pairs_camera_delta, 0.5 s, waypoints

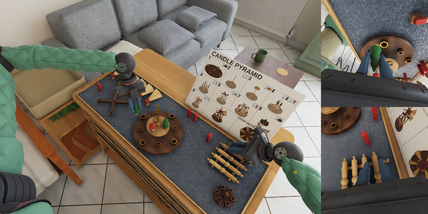R 305 167 819, -53 5 84, 68 -58 46, 24. L -109 7 876, 16 85 50, 90 -34 28, 23. Camera 1566, 2 -61 -79

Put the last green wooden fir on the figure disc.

R: position x=+0 y=+1 z=+1 rotation rx=+0.0 ry=+0.1 rz=+0.0 | L: position x=+84 y=+7 z=-37 rotation rx=+0.3 ry=-5.1 rz=-6.7 grip=-23
